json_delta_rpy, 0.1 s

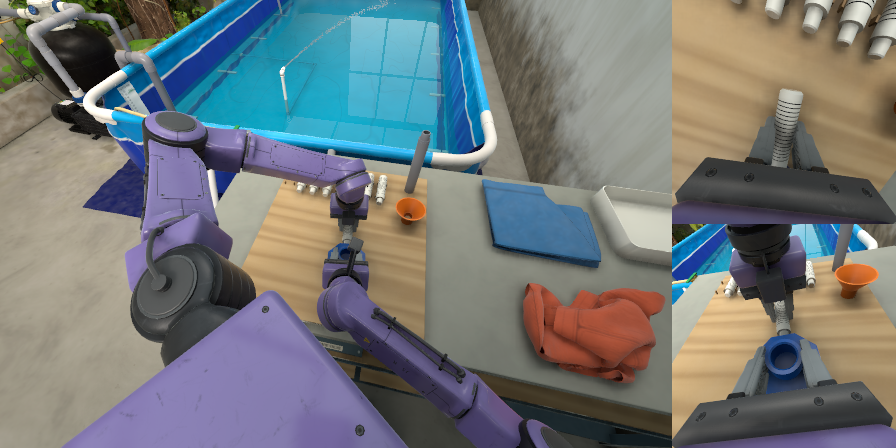R 356 293 94, 61 57 -55, 68 -73 0, 44. L 446 377 51, 8 7 -99, 69 -73 0, 26. Base. Head 47 53. Camera 101 55 678, 41 44 -80, 73 -68 0

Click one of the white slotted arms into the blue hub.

{"right": {"grip": 0.36}, "left": {"position": {"x": -3.3, "y": -3.0, "z": 0.3}, "grip": 0.00}}
